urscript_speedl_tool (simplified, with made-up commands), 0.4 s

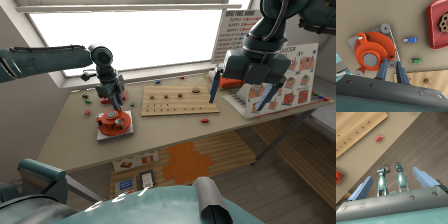R 181 205 260, 0 100 0, 97 0 -26, 110. L -218 343 412, 0 100 0, 25 0 97, 23. Base. Camera 424, 0 68 73, 100 0 0

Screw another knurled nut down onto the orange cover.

right: speedl(in_tool([0.000, 0.000, 0.000, 0.00, 0.00, 0.00]), a=5)
right: rq_move(0)
left: speedl(in_tool([0.000, 0.000, 0.000, 0.00, 0.01, 2.05]), a=5)
left: rq_move(211)
set_base([0.000, 0.000, 0.000])
